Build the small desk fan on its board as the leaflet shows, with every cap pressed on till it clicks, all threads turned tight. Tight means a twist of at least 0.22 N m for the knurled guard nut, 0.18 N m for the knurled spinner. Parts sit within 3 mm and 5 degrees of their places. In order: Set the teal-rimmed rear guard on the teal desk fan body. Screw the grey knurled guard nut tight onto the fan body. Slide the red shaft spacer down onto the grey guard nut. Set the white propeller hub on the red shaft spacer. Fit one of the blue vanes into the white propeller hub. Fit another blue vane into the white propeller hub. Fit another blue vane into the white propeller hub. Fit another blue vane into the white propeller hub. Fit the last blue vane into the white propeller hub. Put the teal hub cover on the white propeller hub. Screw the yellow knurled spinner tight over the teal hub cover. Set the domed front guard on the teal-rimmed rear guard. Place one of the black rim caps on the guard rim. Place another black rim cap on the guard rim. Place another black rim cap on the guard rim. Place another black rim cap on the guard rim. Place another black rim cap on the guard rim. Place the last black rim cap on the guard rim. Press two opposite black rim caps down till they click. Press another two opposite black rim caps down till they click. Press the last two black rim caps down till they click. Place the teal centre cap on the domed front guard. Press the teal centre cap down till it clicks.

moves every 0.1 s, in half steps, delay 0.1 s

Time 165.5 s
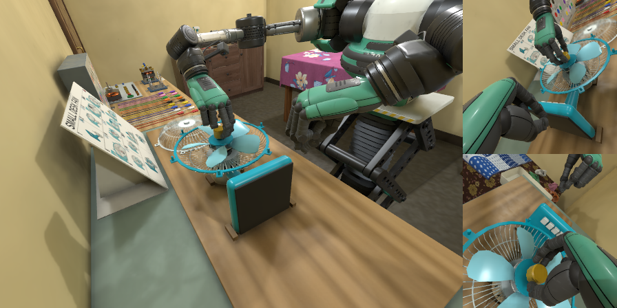C535 R486562370500600501557501418030t515523624i523567626m506569625r490540566l479539559e513517458 L524549328477597509591525466000t515460624i517448625m506456568r490459560l479460555e639518297

Rt500499500i500494500m501500500
Rt500506499i500496499m500497499r500500499
R500500500t502523493i498490496m500489495r500500497l500500498
R500500500498504499500t503528491i498488495m499487495l500500497
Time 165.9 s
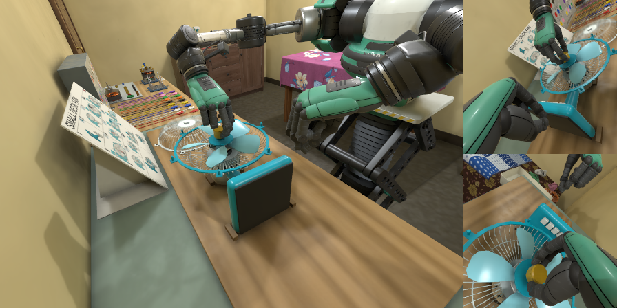C535 R486561370500600501557501418026t515523624i524562626m507567625r490540566l479539559e513517458 L525549328477597509591525466000t515460624i517448625m506456568r490459560l479460555e639518297

R500500500498526499500t503528491i498488495m499487495r500500497
R500498500499548502500t503531489i498486495m499485494r500500497l501500497
R500498500499560502500t504533487i497485494m499484493r500500497e497486558
R498498499500562500500t504533487r500500497l501501498
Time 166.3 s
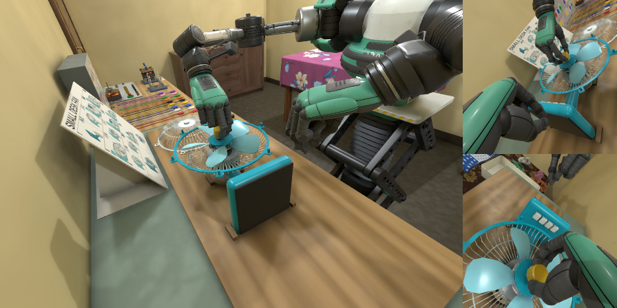C535 R486562370500600500537500407022t515526624i524561625m506566625r490540562l479539556e513517463 L524549328477597509591525466000t515460624i517448625m506456568r490459560l479460555e639518297

R498498499500562500500t505535485i497483493m499482492r500500497l500500498
R497498501500564500500t506539482i497481492m500480491l500500498
R496498500500564500500r500501498l500501498e503470530
R496498500500564500500m499479490r500501498
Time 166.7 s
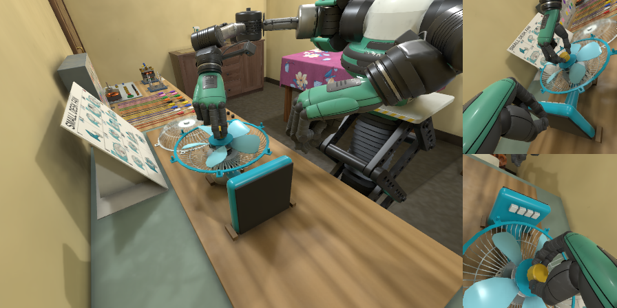C535 R486562370500600500500500400022t513527624i523561625m506566625r490540559l479539553e513513472 L525549328477597509591525466000t515460624i517448625m506456568r490459560l479460555e639518297

R495498502499564502500l500501499
R495498502499562502500
R492496503500548500500t512539482r499501499l500501499
R492496503500534500500e502480492
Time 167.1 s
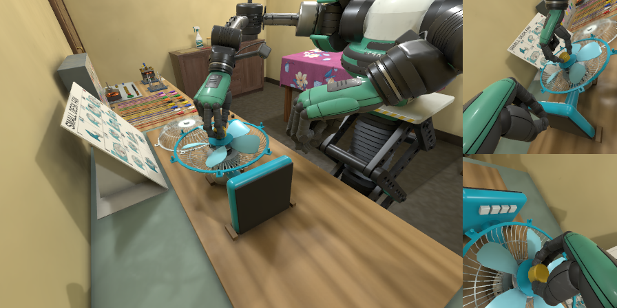C535 R487562369500600499454499411021t508528623i523560625m505567625r491540557l479541552e513508475 L525549328477597509591525466000t515460624i517448625m506456568r490459560l479460555e639518297

R491496505502526501500
R499500502500492500500t516539482r500502499
hold
hold
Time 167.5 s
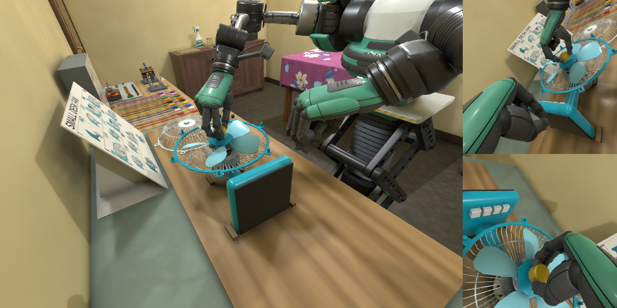C535 R487562369500600499451499413021t509527623i523560625m504567625r490542556l478542551e513506474 L525549328477597509591525466000t515460624i517448625m506456568r490459560l479460555e639518297

hold
hold
Rt509523493i499490496m501487495
R499498502t501502500i500499500m500499500
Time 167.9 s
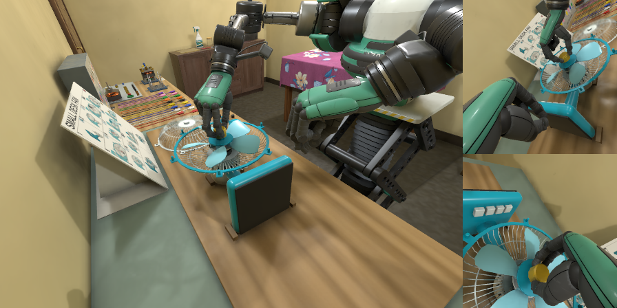C535 R487562369500600499452499412021t510527623i523560625m504567625r490543556l478542551e513506474 L525549328477597509591525466000t515460624i517448625m506456568r490459560l479460555e639518297

R499498502t500499500i500501500m500501500
Rt500499500i499501500m499501500
Rt501499500i499502500m500501500
Rt501498500i499502500m500502500
Rt503493500i500510500m500508500r500499502l500499502
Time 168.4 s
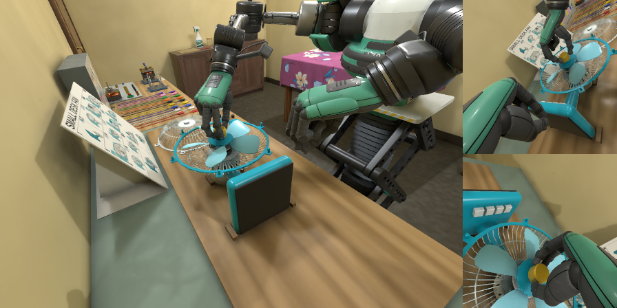C535 R487562369501600499451499413027t509525624i523564625m504570626r490543556l478542551e513506474 L525549328477597509591525466000t515460624i517448625m506456568r490459560l479460555e639518297

Rt504491500i500515499m501510499r500498506l500498505
Rt504494501m502506500r500499505l500499504
Ri500505500m502500500
R500498500t502507501i500497501m501495500r500499505l501499505
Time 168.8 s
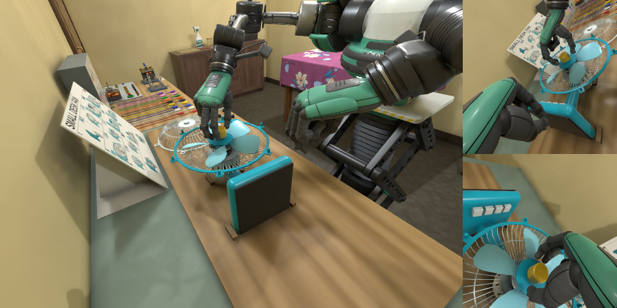C535 R486562370501600499451499413047t513517624i523578625m506579625r490541561l478540555e513506474 L524549328477597509591525466000t515460624i517448625m506456568r490459560l479460555e639518297

R497498501502500501500m500495500r500499505
R496500503504500502500t501507500i500496500m500495500
Rt501506500i500495500m500495500
R500500500500506500500t500505500i500495500m500495500
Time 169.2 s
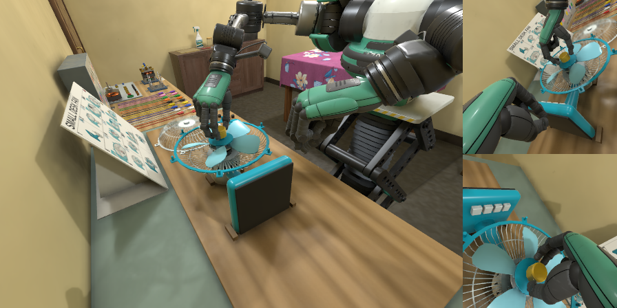C535 R486562370500600501451500413034t515524625i523574625m506572625r490540566l479539560e513506474 L524549328477597509591525466000t515460624i517448625m506456568r490459560l479460555e639518297

R500498500500516500500t500505500i500495500m500495500
R501498498500524500500t500500499i500495500m500495500
R499498497500528500500i500495500m500499500
R499498497499530502500i500495500
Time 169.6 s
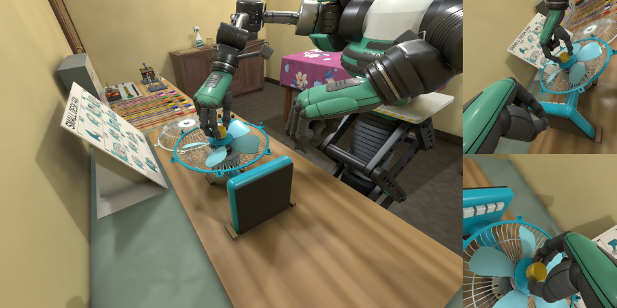C535 R486562370500600501443501418027t514526625i523568625m506568626r490540566l479539560e513505473 L524549328477597509591525466000t515460624i517448625m506456568r490459560l479460555e639518297

R500498500499530502500i500495500
R500498500500530500500t501505499i500498499m500497499
R500500500500530500500t502517496i499493498m500491497r500500498l500500498
R499500502500530500500t502523493i498490496m500488495r500500497l501500497
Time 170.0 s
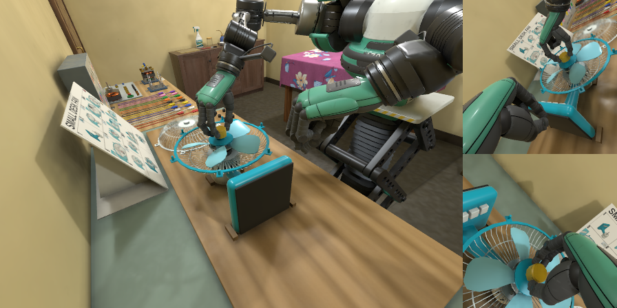C535 R486562369500600500427500432025t515525624i524564626m506567626r490540566l479539560e513504471 L525549328477597509591525466000t515460624i517448625m506456568r490459560l479460555e639518297

R499498502500528500500t503526492i498488496m499487495r500500497
R499498502502528501500t505529489i498487495m499485493r500500497l501501497
R496498503502530501500t507532487i498486495m499483493r500500497
R496498503500526500500t509536484i497484494m499481491r500500497l500500498
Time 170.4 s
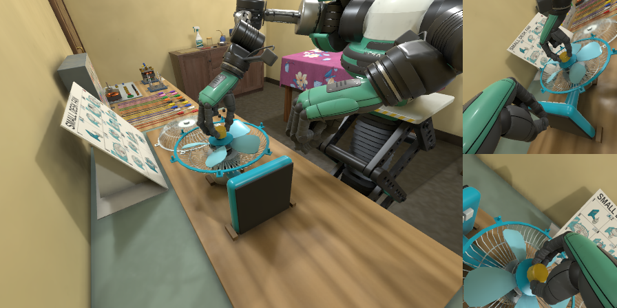C535 R486562369500600500415500448021t511528624i524562625m507567625r490540563l479539557e513504467 L525549328477597509591525466000t515460624i517448625m506456568r490459560l479460555e639518297

Rt511539482i497483493m498478490r500500497l500500498
Rt512539481l500500498
Rr500501497l500501498
Rt513539481l500501498
R499500502500500500500
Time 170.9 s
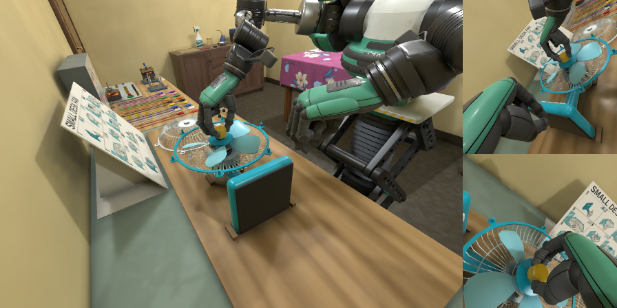C535 R486562369500600500410500457020t510528623i525560624m507567625r490540558l479540553e513504465 L525549328477597509591525466000t515460624i517448625m506456568r490459560l479460555e639518297

Rt513539481r499501499l500501499
hold
hold
R500500500500500500500t514539481i496484493m498477489r500501499l500501499
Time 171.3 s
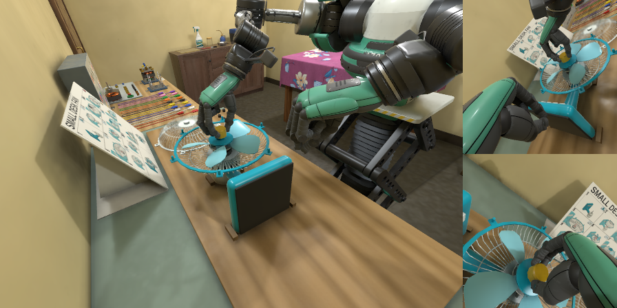C535 R486562369500600500410499456020t510529623i525560624m507567625r490542557l478541551e513504465 L525549328477597509591525466000t515460624i517448625m506456568r490459560l479460555e639518297

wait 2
Rt515539480r500501500
Rt512531488i497488495m500482492
Rt504511498i499496499m500494498
Rt500499500i500501500m500501500r500499500
Rt500499500
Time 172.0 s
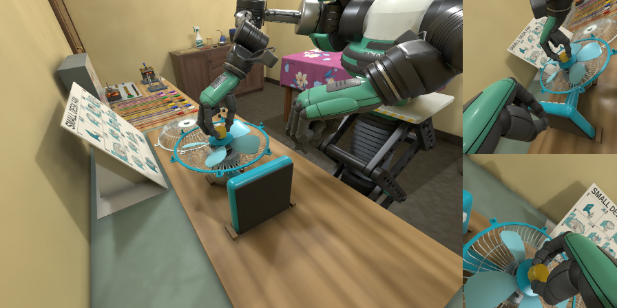C535 R486562369499600499410499456021t510528624i524561625m506567625r490543556l478542551e513504465 L525549328477597509591525466000t515460624i517448625m506456568r490459560l479460555e639518297

Rt501499500i500502500m499502500
Rt501499500i500502500m500502500
Rt502495500i500507500m500505500r500500501l500499501
Rt504489500i500514500m501509500r500499502l501497503
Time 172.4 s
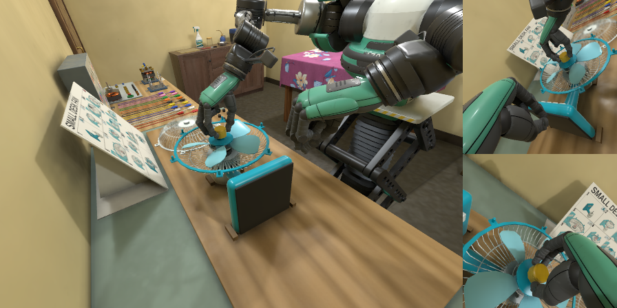C535 R486562369500600500410499456026t510525624i524563625m505570626r490542556l478542551e513504465 L524549328477597509591525466000t515460624i517448625m506456568r490459560l479460555e639518297

Rt504492501m501506500r500499506l500499504
Rt503496501i500506501m501502500r500499505l500499503
Rl501499505
Rt501501500r500500502
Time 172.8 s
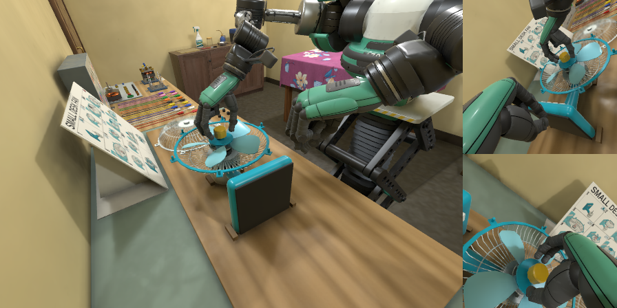C535 R486562369500600500410499456045t514516624i524576625m506577626r490541560l478540554e513504465 L524549328477597509591525466000t515460624i517448625m506456568r490459560l479460555e639518297

Rr500500502l501500504
R499496502500502500500r500500502l500500502
R498496504503504499500r500500502
R498496504r500500502
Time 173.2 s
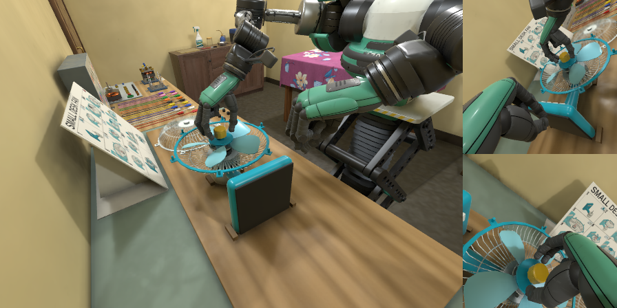C535 R486562369500600500410499456044t515517625i524576626m506577626r490541564l479539559e513504465 L524549328477597509591525466000t515460624i517448625m506456568r490459560l479460555e639518297

R499496502
R500494500
R499494502
R491494515500496500500
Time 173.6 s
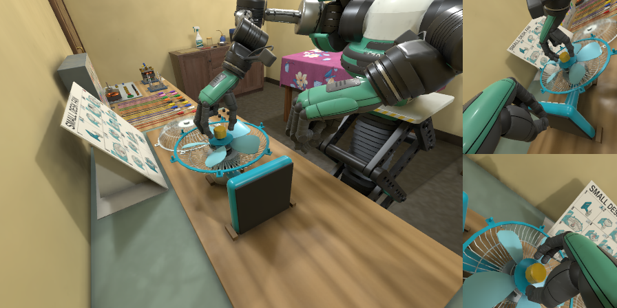C535 R486561370500600501409500458044t515517624i524576626m506577626r490541566l479539559e514503465 L524549328477597509591525466000t515460624i517448625m506456568r490459560l479460555e639518297

R479494530500492500500
R465494550500488500500
R458498562500486500500
R456506566500486500500e506508567
